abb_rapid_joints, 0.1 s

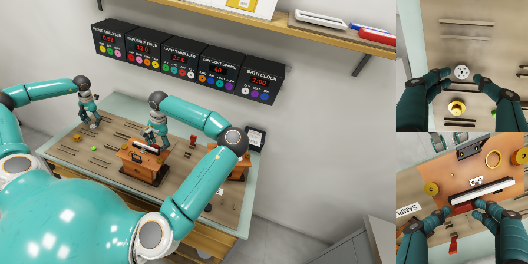R joints 142 56 -88 107 118 -84 5, 437 -47 165, 1 4 -100, 29 95 4, 41, tips 0 -30 145, 12 31 146, -12 26 146. L joints 106 88 -77 93 -81 87 -60, 532 384 50, 0 3 -100, 0 -100 -3, 40, tips 0 30 146, 12 -28 147, -12 -28 147. Torso joints 379. Base. Camera -101 -327 823, 72 15 -68, 32 -94 13
T_ROB_R: MoveAbsJ [141.9,56.4,-88.1,106.6,118.2,-84.0,5.3], vmax, fine, tool0;
T_ROB_R: g_MoveTo 41.3;
T_ROB_R: Set_thumb [0.0,-29.6,145.2];
T_ROB_R: Set_index [11.5,31.4,146.5];
T_ROB_R: Set_middle [-11.5,26.1,146.2];
T_ROB_L: MoveAbsJ [106.2,87.7,-76.6,93.5,-80.9,87.4,-59.6], vmax, fine, tool0;
T_ROB_L: g_MoveTo 40.3;
T_ROB_L: Set_thumb [0.0,29.5,145.8];
T_ROB_L: Set_index [11.5,-27.9,146.7];
T_ROB_L: Set_middle [-11.5,-27.7,146.6];
Set_torso [379.3];
Set_base [0.0,0.0,0.0];

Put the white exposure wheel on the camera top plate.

T_ROB_R: MoveAbsJ [142.5,56.7,-87.4,105.0,119.0,-85.6,4.1], vmax, fine, tool0;
T_ROB_R: g_MoveTo 41.7;
T_ROB_R: Set_thumb [0.0,-30.1,145.1];
T_ROB_R: Set_index [11.5,29.5,146.5];
T_ROB_R: Set_middle [-11.5,28.9,146.3];
T_ROB_L: MoveAbsJ [106.2,87.6,-76.5,93.4,-80.9,87.6,-54.9], vmax, fine, tool0;
T_ROB_L: Set_thumb [0.0,29.5,145.9];
T_ROB_L: Set_index [11.5,-28.0,146.7];
T_ROB_L: Set_middle [-11.5,-27.8,146.6];
